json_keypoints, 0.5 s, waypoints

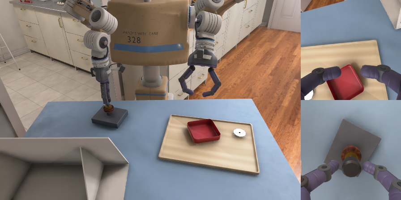R 472 -110 108, 0 0 -100, 98 19 0, 36, tips 0 -27 146, 0 26 147. L 573 235 195, 55 -10 -83, -18 -98 0, 27, tips 0 22 130, 0 -21 131. Base. Camera 1201 187 609, -81 -14 -56, -13 99 -5
{"right": {"points": [472.5, -110.0, 228.0, 444.9, -115.9, 108.0, 499.9, -105.0, 107.9], "thumb": [0.0, -26.6, 145.8], "index": [0.0, 26.1, 146.9]}, "left": {"points": [507.0, 247.1, 294.7, 569.2, 212.5, 195.4, 577.4, 258.3, 195.4], "thumb": [0.0, 21.9, 130.3], "index": [0.0, -21.3, 130.8]}, "base": [0.0, 0.0, 0.000]}

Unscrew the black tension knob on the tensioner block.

{"right": {"points": [473.5, -109.9, 227.4, 445.9, -112.7, 107.5, 500.3, -108.1, 107.3], "thumb": [0.0, -24.7, 145.8], "index": [0.0, 23.1, 146.8]}, "left": {"points": [506.9, 247.2, 294.5, 569.1, 212.8, 195.1, 577.3, 258.4, 195.2], "thumb": [0.0, 22.0, 130.3], "index": [0.0, -21.8, 130.8]}, "base": [0.1, -0.1, 0.000]}
